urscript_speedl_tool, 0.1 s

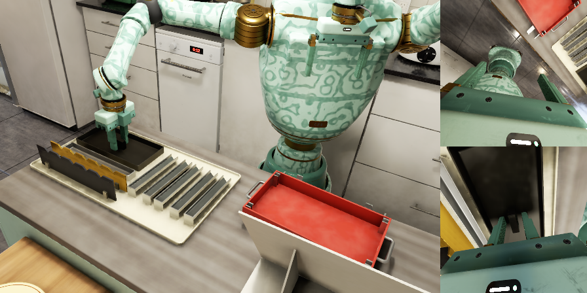R -278 591 873, -1 100 0, 51 0 86, 34. L 287 309 798, 0 100 0, -100 0 0, 110. Base. Camera 617, 2 56 83, 100 -4 0

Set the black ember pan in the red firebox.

speedl(in_tool([0.000, 0.000, 0.000, 0.00, 0.00, 0.00]), a=5) # right
rq_move(254) # right
speedl(in_tool([0.000, 0.000, 0.000, 0.00, 0.00, 0.00]), a=5) # left
rq_move(0) # left
set_base([0.000, 0.000, 0.00])
